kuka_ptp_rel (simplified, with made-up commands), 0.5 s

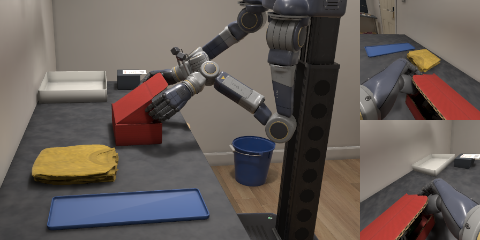R joints 27 49 -96 106 -15 -97 147, 523 -54 901, 69 35 -63, 51 -86 8, 1, tips 17 38 124, 22 57 126, 5 52 124, -12 52 120, -27 51 109. L joints 49 2 -76 115 -47 -75 110, 500 164 901, 75 -20 -63, -32 -94 -8, 0, tips 16 -40 124, 21 -56 126, 4 -52 125, -12 -52 121, -28 -51 109. Torso joints 541. Base. Camera 550 1546 1355, -10 -94 -33, -99 10 3

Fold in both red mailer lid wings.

R: PTP_REL {A1 0.17, A2 -0.10, A3 -0.17, A4 0.21, A5 -0.14, A6 -0.09, A7 0.01}
R: GRIP(21.4)
R: SET_thumb({thumb_x -0.7, thumb_y -8.7, thumb_z 0.2})
R: SET_index({index_x 0.1, index_y 9.5, index_z -0.6})
R: SET_middle({middle_x -0.2, middle_y 11.4, middle_z 0.6})
R: SET_ring({ring_x 0.0, ring_y 10.9, ring_z 0.9})
R: SET_little({little_x 0.0, little_y 10.5, little_z -0.1})
L: PTP_REL {A1 0.03, A2 -0.15, A3 0.01, A4 0.06, A5 -0.11, A6 0.07, A7 -0.07}
L: SET_thumb({thumb_x 0.0, thumb_y 3.9, thumb_z 1.9})
L: SET_index({index_x 0.4, index_y -2.4, index_z 1.1})
L: SET_middle({middle_x -0.3, middle_y -0.1, middle_z -0.6})
